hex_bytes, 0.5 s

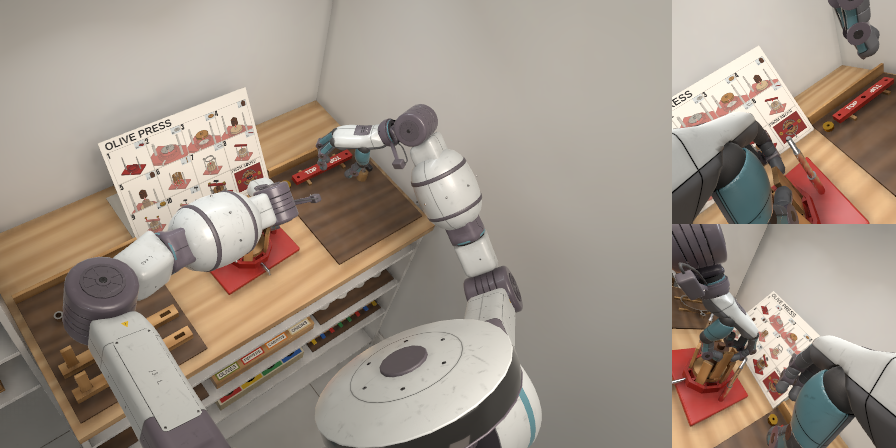R 182 1170 1029, -17 98 5, -94 -17 29, 45, tips 22 25 153, 34 90 155, 9 91 154. L 16 1286 940, 9 99 6, 46 1 -89, 8, tips 24 -37 133, 27 -76 135, 9 -55 79. Base. Camera 1430, 12 80 58, 99 -15 0

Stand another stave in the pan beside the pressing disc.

8008008008008008009E68008008008008008008008008007F97FD85682B84D7FCFFF800800800800800800800800800800800800
